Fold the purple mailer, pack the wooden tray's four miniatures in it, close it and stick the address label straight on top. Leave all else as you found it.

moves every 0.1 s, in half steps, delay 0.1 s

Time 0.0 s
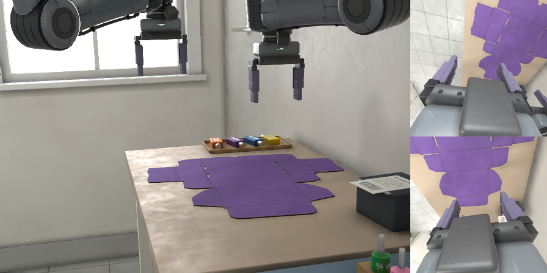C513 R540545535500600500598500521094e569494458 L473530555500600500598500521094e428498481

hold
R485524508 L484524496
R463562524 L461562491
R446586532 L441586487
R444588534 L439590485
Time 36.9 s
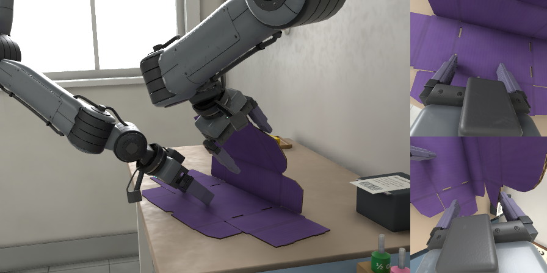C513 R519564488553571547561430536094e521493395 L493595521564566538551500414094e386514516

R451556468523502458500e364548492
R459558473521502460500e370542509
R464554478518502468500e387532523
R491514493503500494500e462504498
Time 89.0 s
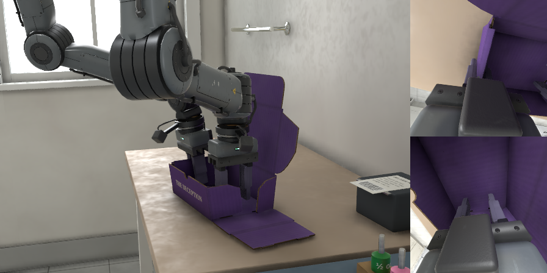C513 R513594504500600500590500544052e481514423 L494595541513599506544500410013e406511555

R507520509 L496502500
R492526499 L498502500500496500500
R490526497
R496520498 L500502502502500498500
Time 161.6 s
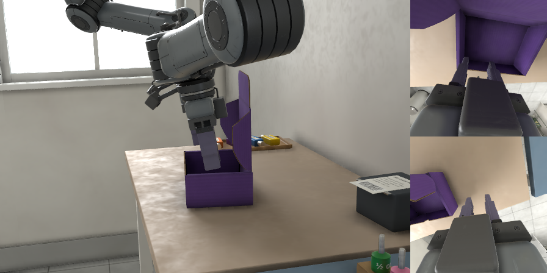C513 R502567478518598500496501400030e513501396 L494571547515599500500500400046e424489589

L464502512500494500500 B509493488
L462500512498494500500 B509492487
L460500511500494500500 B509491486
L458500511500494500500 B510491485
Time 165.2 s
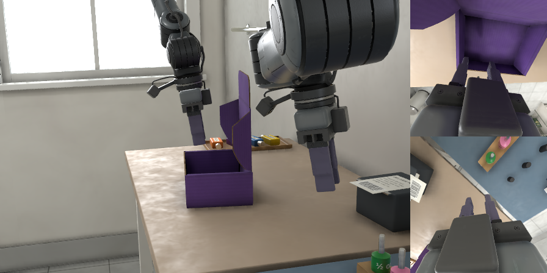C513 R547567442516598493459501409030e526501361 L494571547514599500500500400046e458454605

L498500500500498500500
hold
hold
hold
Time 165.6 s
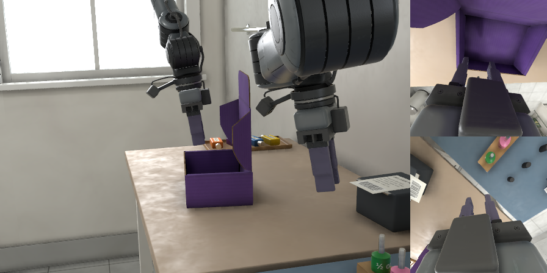C513 R547567442516598493459501409030e526501361 L494571547514599500500500400046e458453605

L500502552
L500506603
L500506625
L498506621500494500500
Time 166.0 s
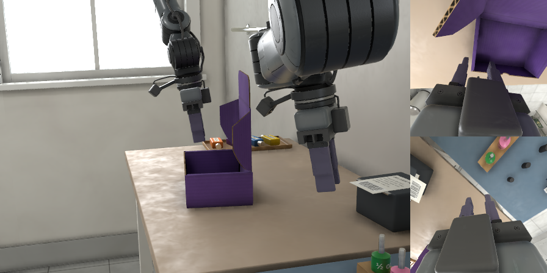C513 R547567442516598493459501409030e526501361 L494572561514599500500500400046e457447607

L498504619502468498500
L498502621504440496500
L506504620504426496500
L516510619504420496500
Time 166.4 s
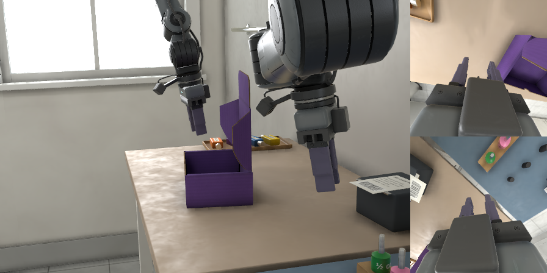C513 R547567442516598493459501409030e526501361 L494573588515599507531502405046e456437608

L525516616505418495500
L529520614505418495500
L533522615504418496500
L533522615506418497500
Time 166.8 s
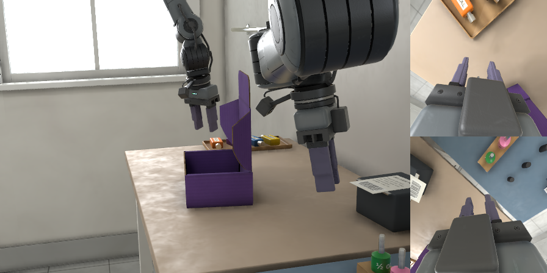C513 R547567442516598493459501409030e526501361 L500577614511598518581502442046e457440608

L533522613506418497500
L530522606504422496500
L523526579504440496500
L512530550502462498500
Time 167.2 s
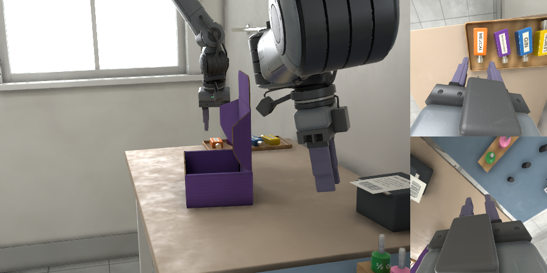C513 R547567442516598493459501409030e526501361 L507582638500597525600500498046e464451607

L503520523502482500500
L501506506
hold
hold
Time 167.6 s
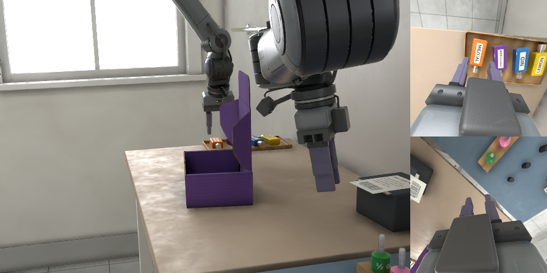C513 R547567442516598493459501409030e526501361 L508585643497597526599500510046e468458606

L500520502500502500500e512510497
L497538506
L500542504
L498540502500500500464
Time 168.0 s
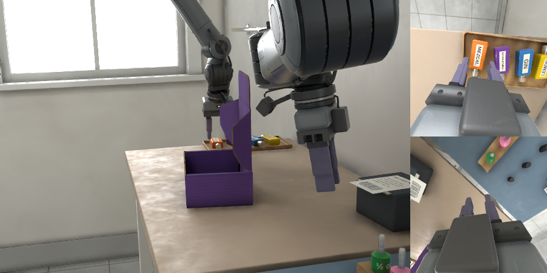C513 R547567442516598493459501409030e526501361 L508590643497597526600500510046e471461605

L498526500
L500512500
hold
L500500500
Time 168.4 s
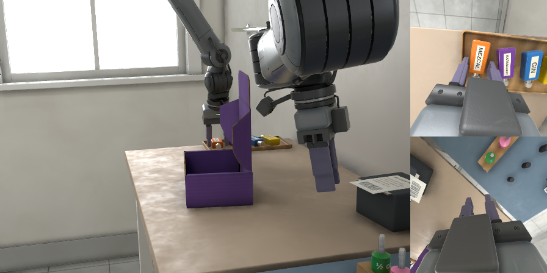C513 R547567442516598493459501409030e526501361 L508595644498597526600500510042e473466603

hold
hold
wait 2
L500480500
L498460498500502500500
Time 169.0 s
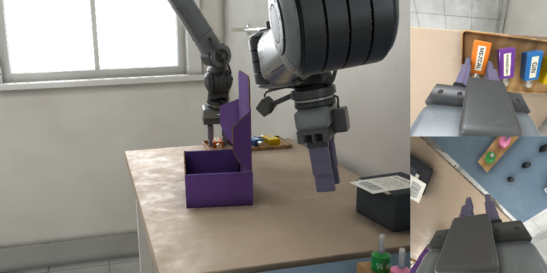C513 R547567442516598493459501409030e526501361 L508595643498597526600500510035e473466603

L493436491500506500500
L483424474500512500500
L462442445500526500500
L443470417500540500500
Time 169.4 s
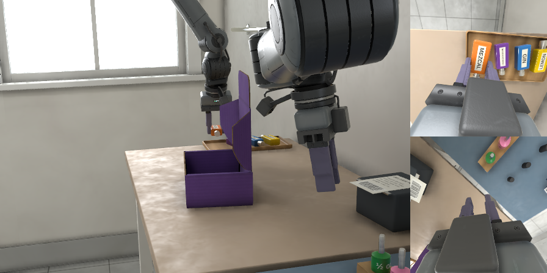C513 R547567442516598493459501409030e526501361 L506582641499596527600500505035e466454607

L435484402500544498500
L435484400500544498500
L437484404500546500500
L437484404500546500500
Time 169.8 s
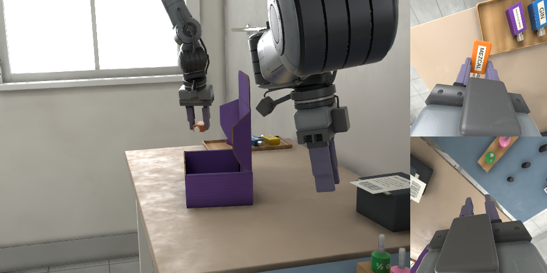C513 R547567442516598493459501409030e526501361 L492577621508596526596500473035e457439608

L437484402500544498500
L439484402500544498500
L443484401500544498500
L454488398500546498500
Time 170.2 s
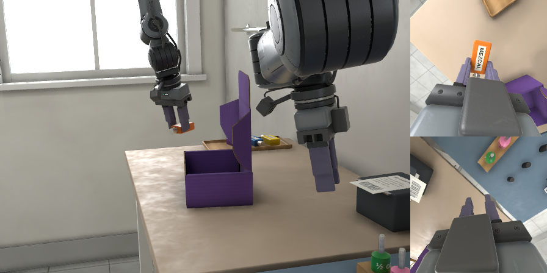C513 R547567442516598493459501409030e526501361 L478573599516596522581500441035e454434607

L477494391502546498500
L498498383502546498500
L506500380500546500500
L506500380500548500500
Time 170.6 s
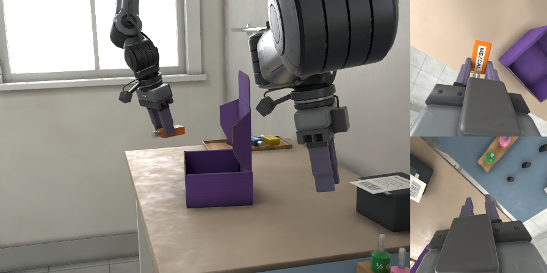C513 R547567442516598493459501409030e526501361 L472571574524596516556499417035e452441606

L506500380502548498500e494576481
L508500380502546498500
L517500387500544498500
L528502403500540500500
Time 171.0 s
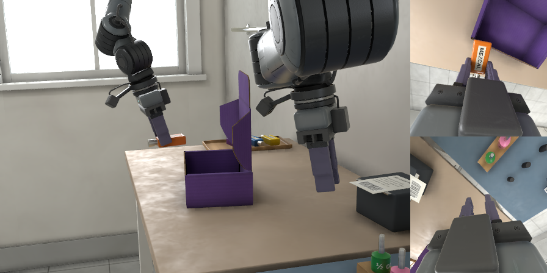C513 R547567442516598493459501409030e526501361 L473571547528596507523500403035e450457602

L562502435500524500500
L598502467
L616502485
L614504489
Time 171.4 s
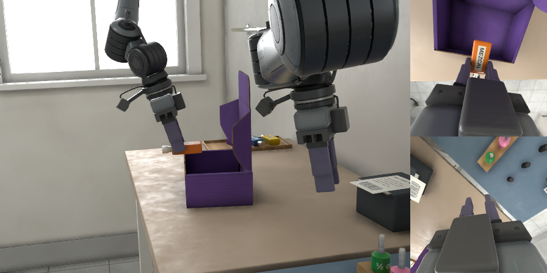C513 R547567442516598493459501409030e526501361 L486572532529596501505500400035e453468598

L590512490
L561518495
L530512498e520512498
Le512502501
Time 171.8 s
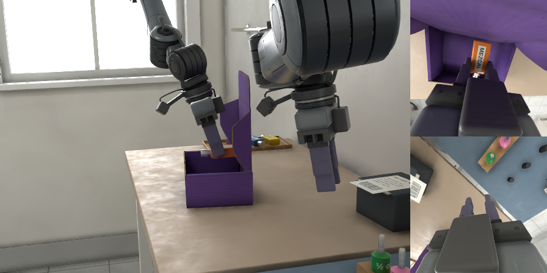C513 R547567442516598493459501409030e526501361 L506574530529596501505500400035e460473597

hold
hold
L500532500
L500566500
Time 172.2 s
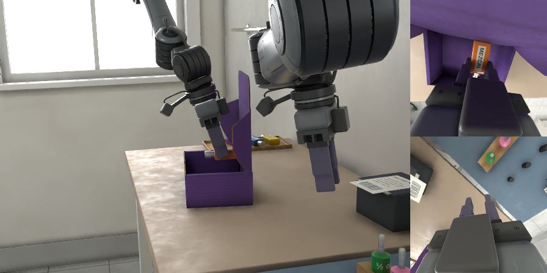C513 R547567442516598493459501409030e526501361 L507575530529596501505500400035e462473598

L500576498
L500570500
L500554500
L500536500500500500510
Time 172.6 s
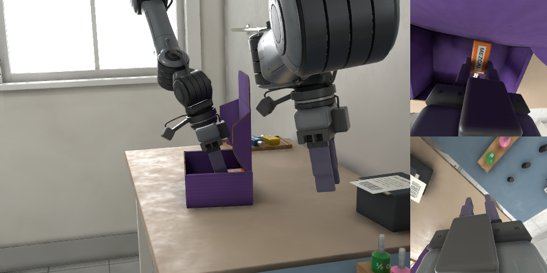C513 R547567442516598493459501409030e526501361 L508590530529596501505500400035e463481593

L498520500500500500506
L498508502
L500502500
L500502500
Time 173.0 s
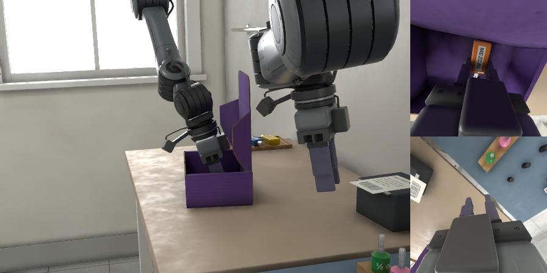C513 R547567442516598493459501409030e526501361 L507596530529596501505500400040e464484591

L500500500
hold
hold
hold
L500456500
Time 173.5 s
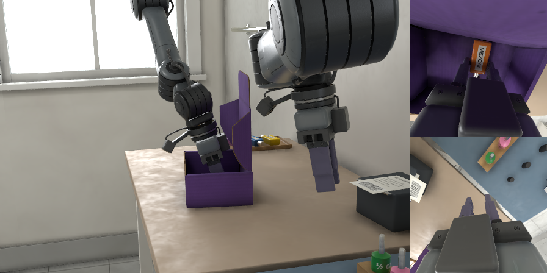C513 R547567442516598493459501409030e526501361 L507596530529596501505500400041e464484591

L500412502500500500505e494454534
L497398512
L493408525
L483442558
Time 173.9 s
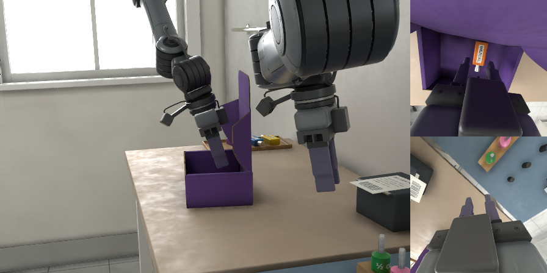C513 R547567442516598493459501409030e526501361 L507578531529596501505500400041e462475596

L473476593
L469492613
L466498617
L466500615
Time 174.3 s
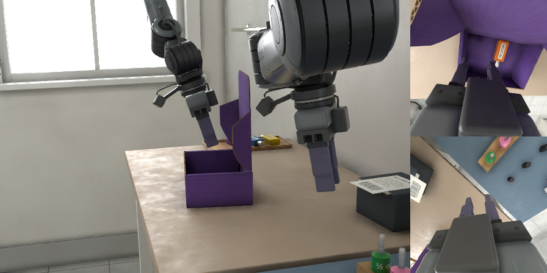C513 R547567442516598493459501409030e526501361 L501572552529596501505500400046e457456604

L466500615500498500500
L472500616500478500500
L483500615500454500500
L499504613500434502500
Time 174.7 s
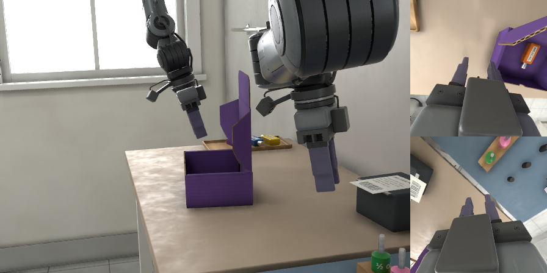C513 R547567442516598493459501409030e526501361 L494572578529596505517500401046e455440607

L515506611498422502500
L536510605498418502500
L553516601500416502500
L561518598500416502500
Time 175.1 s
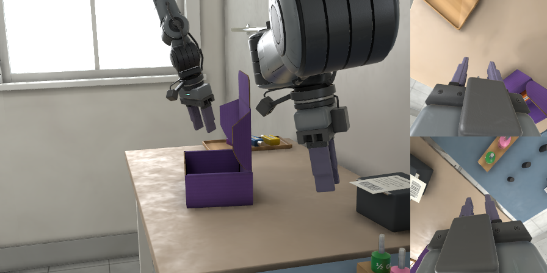C513 R547567442516598493459501409030e526501361 L500574602521596519569499428046e456438608

L563518596498416500500
L561518596498416500500
L558518591498420502500e555562496
L549514578500432502500
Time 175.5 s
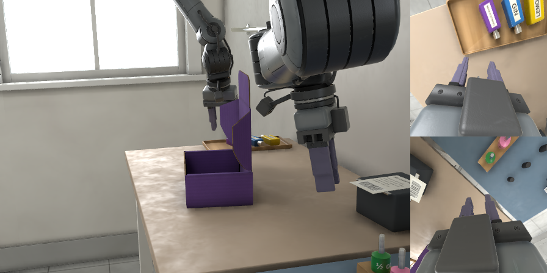C513 R547567442516598493459501409030e526501361 L513579624506596526599499483046e462449607

L543510565500444502500
L536512557500450502500e543562481
L531518548500456500500e535570474
L520530537500464502500e541564473
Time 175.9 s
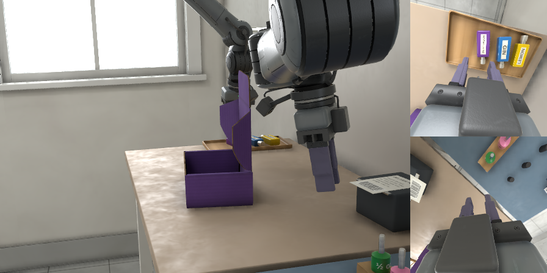C513 R547567442516598493459501409030e526501361 L523581638494597525596499526046e474462605

L511524523500478502500e533540480
L507508509
hold
hold
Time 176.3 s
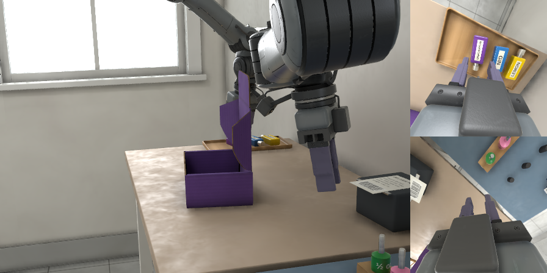C513 R547567442516598493459501409030e526501361 L525585642490597523592500540046e480471601

L500520502
L500538502e510532481
L500542500e511538477
L498538500500500500464e511534477
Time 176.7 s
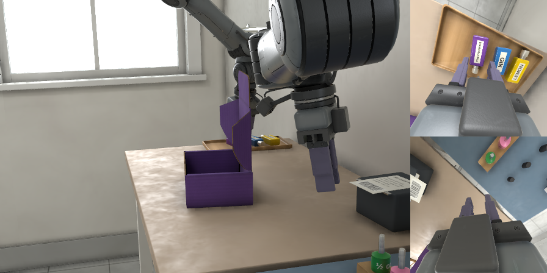C513 R547567442516598493459501409030e526501361 L526590642490597524592500539046e482474599

L500526502e506522483
L498512500e501512492
L500504500
hold
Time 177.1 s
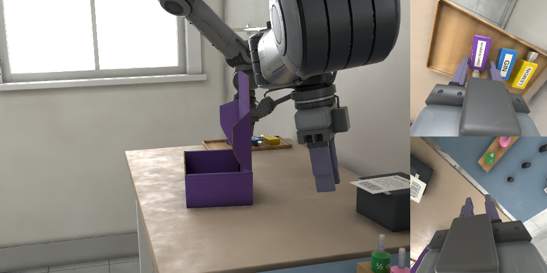C513 R547567442516598493459501409030e526501361 L525595643490597524592500539044e483480595

hold
hold
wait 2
L498482500
L498460498e465484510
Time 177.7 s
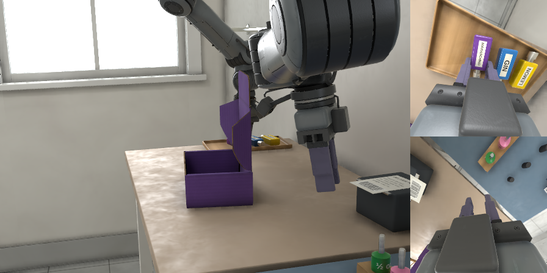C513 R547567442516598493459501409030e526501361 L525595643490597524592500539035e484480595

L489436489500506500500e438476515
L477426473500514500500e417464519
L460444445502528500500e409446522
L443472417502540500500e413430522
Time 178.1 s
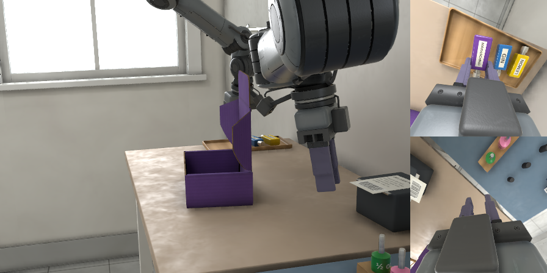C513 R547567442516598493459501409030e526501361 L523583639491597525594500534035e471474598

L433488400500546500500e429418522
L434490396498546500500e453412523
L433490398498546500500
L433490398500546498500
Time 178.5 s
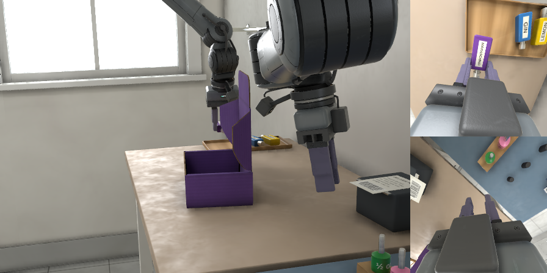C513 R547567442516598493459501409030e526501361 L509578619500596527600500502035e455457603

L433490398500544498500
L433488400500544500500
L433488400500546500500
L433488400500546498500
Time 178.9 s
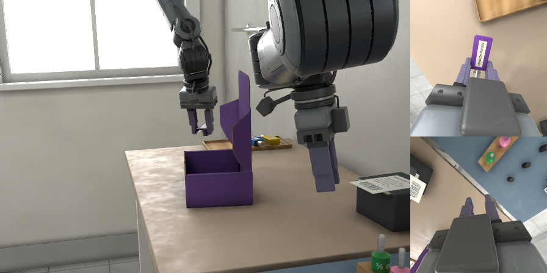C513 R547567442516598493459501409030e526501361 L494575596509596526595499468035e454443606

L433488400500544498500
L437488400502546498500
L449490399502546498500
L469492400502546498500
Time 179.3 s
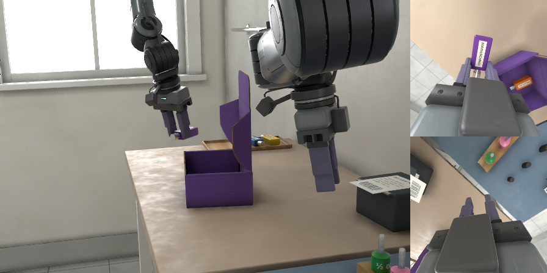C513 R547567442516598493459501409030e526501361 L479573574518596521577499437035e450444605

L510496398502546498500
L546500397502548498500
L565502395502548500500
L567502393500548500500
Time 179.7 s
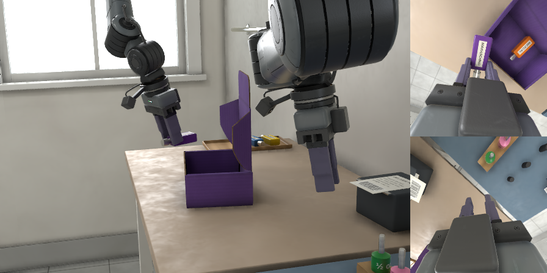C513 R547567442516598493459501409030e526501361 L480572551525596514551500414035e439456597

L567502393500548498500
L564504397500546498500
L550512415500538500500
L535516444500526500500
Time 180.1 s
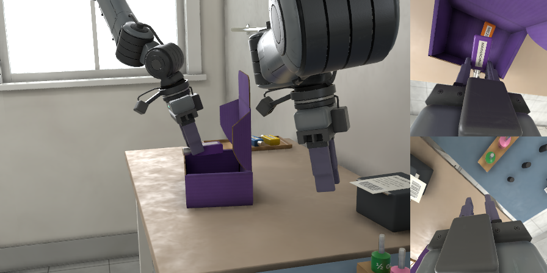C513 R547567442516598493459501409030e526501361 L494572527529596505517500401035e434474584

L517512472500514500500
hold
hold
hold
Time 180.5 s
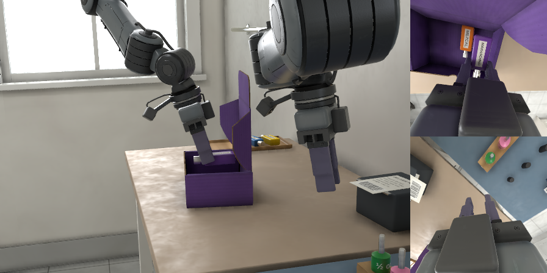C513 R547567442516598493459501409030e526501361 L499575519529596501504500400035e435481579

L500532500e509512495
L500564500e512524485
L500574500e509526479
L498570500e509526477
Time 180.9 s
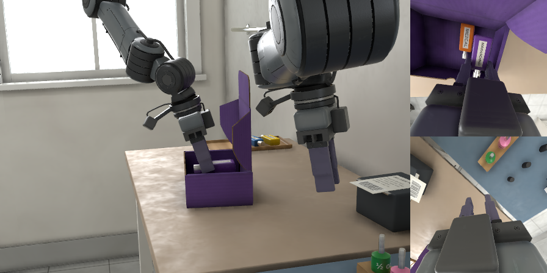C513 R547567442516598493459501409030e526501361 L499582519529596501505500400035e436484578

L498554500
L500536500500500500510
L500520502500500500505
L500510500
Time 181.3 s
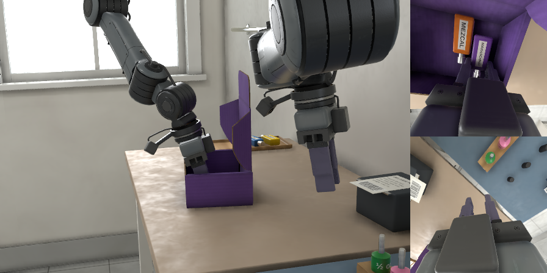C513 R547567442516598493459501409030e526501361 L499595519529596501505500400035e438489573

hold
hold
hold
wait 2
L500454500
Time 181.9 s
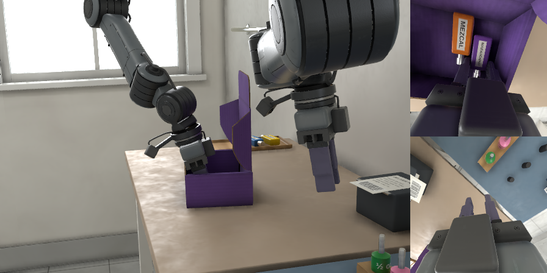C513 R547567442516598493459501409030e526501361 L499596519529596501505500400040e438489573

L500410502500500500504
L496398514
L497408528
L494444566
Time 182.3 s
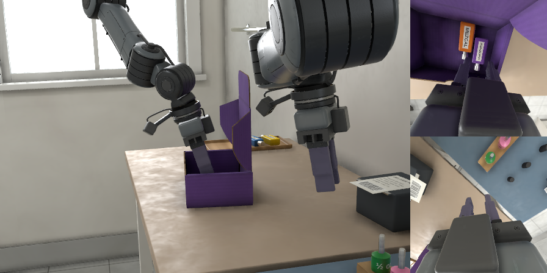C513 R547567442516598493459501409030e526501361 L499580520529596501505500400043e436482579

L492478602
L492494620
L490498622
L488500621
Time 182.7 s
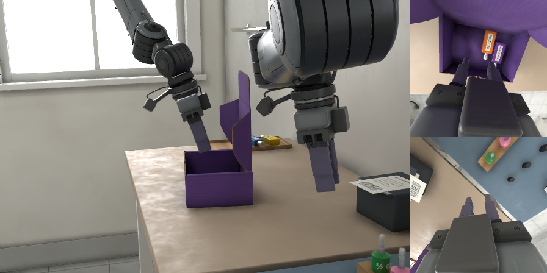C513 R547567442516598493459501409030e526501361 L497573540529596501505500400044e442463596

L488500621
L494500622500498500500
L500500621500488500500
L516500619500460500500
